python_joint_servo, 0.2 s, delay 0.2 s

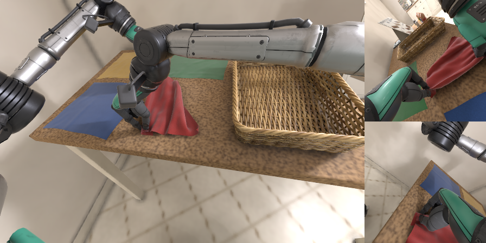R joints 120 -7 -92 78 109 -53 -17, 427 268 815, 0 -1 -100, -14 99 -1, 0, tips 15 32 124, 18 46 124, 7 43 68, -10 40 61, -21 39 55. L joints 107 53 -68 64 114 -92 -67, 630 311 854, 0 0 -100, -15 99 0, 0, tips 15 -40 126, 18 -54 126, 7 -45 63, -10 -43 56, -22 -42 51. Torso joints 82. Base. Head 22 28. Camera 242 34 1096, 59 33 -74, 35 -93 -14
right.servo_j([2.094, -0.125, -1.609, 1.353, 1.909, -0.930, -0.299])
right.gripper.move(0.000)
right.move_thumb(0.015, 0.032, 0.124)
right.move_index(0.018, 0.046, 0.124)
right.move_middle(0.007, 0.043, 0.068)
right.move_ring(-0.010, 0.040, 0.061)
right.move_little(-0.021, 0.039, 0.055)
left.servo_j([1.869, 0.929, -1.189, 1.123, 1.995, -1.604, -1.168])
left.gripper.move(0.000)
left.move_thumb(0.015, -0.040, 0.126)
left.move_index(0.018, -0.054, 0.126)
left.move_middle(0.007, -0.045, 0.063)
left.move_ring(-0.010, -0.043, 0.056)
left.move_little(-0.022, -0.042, 0.051)
torso.move(0.082)
base.move(0.000, 0.000, 0.000)
head.move(0.386, 0.488)

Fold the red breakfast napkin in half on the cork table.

right.servo_j([2.090, -0.116, -1.611, 1.364, 1.907, -0.927, -0.299])
right.move_thumb(0.016, 0.045, 0.121)
right.move_index(0.019, 0.036, 0.120)
right.move_middle(0.007, 0.043, 0.064)
right.move_ring(-0.010, 0.041, 0.056)
right.move_little(-0.021, 0.041, 0.052)
left.servo_j([1.869, 0.927, -1.190, 1.120, 1.995, -1.605, -1.168])
left.move_thumb(0.016, -0.058, 0.120)
left.move_index(0.019, -0.038, 0.121)
